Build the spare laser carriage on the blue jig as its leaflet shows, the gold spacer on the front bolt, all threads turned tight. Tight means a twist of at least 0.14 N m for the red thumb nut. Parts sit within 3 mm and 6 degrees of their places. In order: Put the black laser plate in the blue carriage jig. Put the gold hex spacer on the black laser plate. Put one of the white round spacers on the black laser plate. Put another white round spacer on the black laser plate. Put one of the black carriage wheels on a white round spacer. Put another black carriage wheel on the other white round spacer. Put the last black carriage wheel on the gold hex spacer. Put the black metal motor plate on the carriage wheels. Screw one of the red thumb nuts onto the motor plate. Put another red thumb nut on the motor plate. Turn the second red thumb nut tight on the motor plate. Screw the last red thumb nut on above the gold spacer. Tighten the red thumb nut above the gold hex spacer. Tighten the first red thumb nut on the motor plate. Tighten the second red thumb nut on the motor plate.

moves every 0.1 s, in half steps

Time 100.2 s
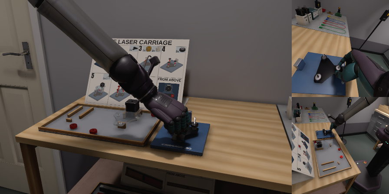C519 R519583417521593531582500443010t516530624i516564625m507544567r490541559l479541554e426472395

hold
Rt501502500i500498500
Rt500499500i500499500
Rt500498500i500502500
Rt500496500i500504500
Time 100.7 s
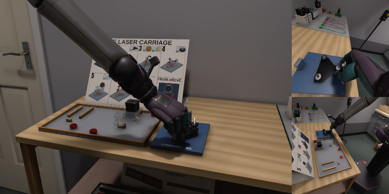C519 R519583417521593531582500443011t516528624i515565625m507544567r490541559l479541554e426472395

hold
Rt500497500m500500502r500500502l500500501
Ri500501500m500500504l500499503
Rt500498500i500501500m500500505l501498503
R499486497m500500502r500500502l501499503e494494498
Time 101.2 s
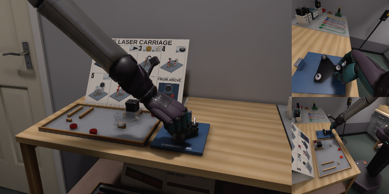C519 R519583417521593531582500443017t516524624i515569626m507544571r490541561l478539557e426472395

R499466497m499500502r500500502l500500502
R499450497t499499500m499500502r500500502l500500502
R499446497r500500502
R499456497m500500502
Rr500500501
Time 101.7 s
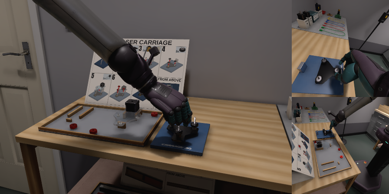C519 R519575417522593531582500443019t515523624i516570626m506543574r490541565l478539559e425466391

Rr500499501
hold
Rr500499501
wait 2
Rt500499500i500502500
Rt500492502i501511502m499501512
Rt500479502i501523502m499513534
